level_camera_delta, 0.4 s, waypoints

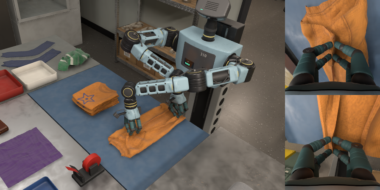R 261 962 1122, 17 97 -17, -69 24 69, 1, tips 19 -10 128, 19 7 127, -19 9 128, -19 -8 129. L 19 951 958, 14 95 -27, -43 31 85, 0, tips 19 10 129, 19 -6 128, -19 -9 129, -19 7 129. Base. Camera 994, 4 60 80, 100 -7 0

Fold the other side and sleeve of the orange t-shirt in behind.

R501486499516500516532t500486503i500517504m500515503r500485503 L500500500t500477486i500532475m500535474r500466474 B500500500
